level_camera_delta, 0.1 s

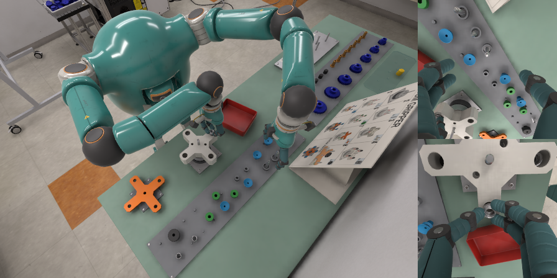R -20 648 403, -1 100 1, -69 -1 72, 7, tips 0 -12 145, 12 13 146, -12 12 147. L 174 602 298, 0 100 0, 12 0 -99, 89, tips 0 54 145, 12 -52 147, -12 -53 146. Base. Camera 756, -4 87 50, 100 5 0

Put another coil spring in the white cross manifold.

R500504500500500500493t500506497i500495498m500494498 L500500500t500500500i500500500m500499500 B500500500
